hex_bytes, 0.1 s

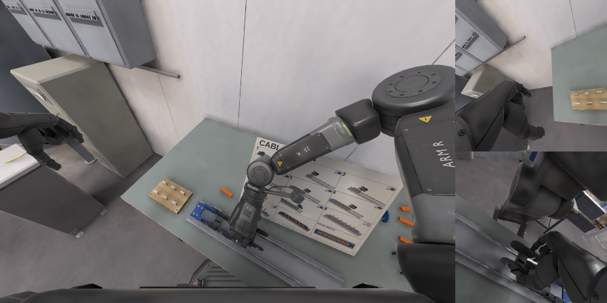R 65 532 133, 5 100 -2, -47 1 -88, 35, tips 16 11 124, 16 78 125, 7 45 63, -10 43 56, -22 42 51. L -401 286 259, 0 100 1, 0 1 -100, 49, tips 15 -3 124, 15 -90 125, 6 -43 74, -10 -40 66, -21 -39 60. Base. Head 0 48. Camera 623, 0 74 67, 100 0 0

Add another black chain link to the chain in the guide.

7ED8007F07D36F9800CB08008008008008008008008008008008008008008008008008008008008008007DC800800800800800800800800800800800800800800800800800800800800
